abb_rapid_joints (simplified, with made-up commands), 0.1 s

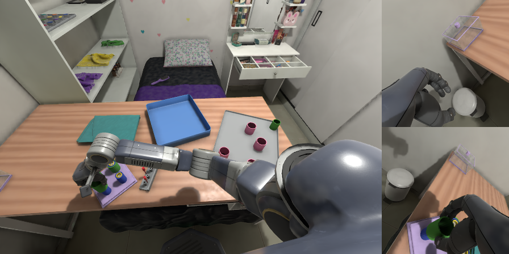R joints -12 48 -50 75 37 -70 -2, 445 188 110, 0 -1 -100, 42 91 -1, 34, tips 15 22 124, 24 70 126, 6 71 125, -10 43 56, -22 42 51. L joints 85 26 -44 118 10 -100 19, 342 495 166, 0 0 -100, -61 -80 0, 29, tips 14 -25 124, 24 -69 125, 6 -69 125, -10 -40 66, -21 -39 60. Torso joints 656. Base. Head -26 49. Camera 103 -33 665, 59 -29 -75, -44 -90 0
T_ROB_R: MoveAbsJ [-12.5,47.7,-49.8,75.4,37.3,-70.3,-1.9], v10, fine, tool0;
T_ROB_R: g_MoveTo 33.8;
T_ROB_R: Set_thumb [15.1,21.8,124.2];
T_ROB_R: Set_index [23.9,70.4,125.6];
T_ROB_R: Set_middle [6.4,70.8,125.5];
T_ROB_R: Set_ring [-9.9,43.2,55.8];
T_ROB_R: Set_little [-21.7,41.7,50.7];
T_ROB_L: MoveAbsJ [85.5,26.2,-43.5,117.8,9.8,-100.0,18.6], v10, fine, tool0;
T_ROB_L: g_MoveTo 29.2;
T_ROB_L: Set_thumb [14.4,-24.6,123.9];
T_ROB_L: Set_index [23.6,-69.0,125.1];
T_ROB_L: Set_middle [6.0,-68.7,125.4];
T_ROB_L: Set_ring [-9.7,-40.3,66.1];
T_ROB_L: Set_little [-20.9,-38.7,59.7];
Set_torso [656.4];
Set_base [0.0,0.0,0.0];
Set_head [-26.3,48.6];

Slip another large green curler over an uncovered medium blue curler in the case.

T_ROB_R: MoveAbsJ [-12.4,45.8,-50.1,74.0,36.6,-67.5,-3.1], v100, fine, tool0;
T_ROB_R: g_MoveTo 18.9;
T_ROB_R: Set_thumb [16.1,33.6,122.2];
T_ROB_R: Set_index [23.0,63.9,124.3];
T_ROB_R: Set_middle [6.4,65.4,124.2];
T_ROB_R: Set_ring [-10.0,43.5,55.7];
T_ROB_R: Set_little [-21.0,40.9,51.4];
T_ROB_L: g_MoveTo 29.1;
T_ROB_L: Set_thumb [14.4,-24.8,123.9];
T_ROB_L: Set_middle [6.0,-68.8,125.4];
T_ROB_L: Set_ring [-9.7,-40.3,65.8];
T_ROB_L: Set_little [-20.7,-38.6,59.6];
Set_base [0.0,0.1,0.0];
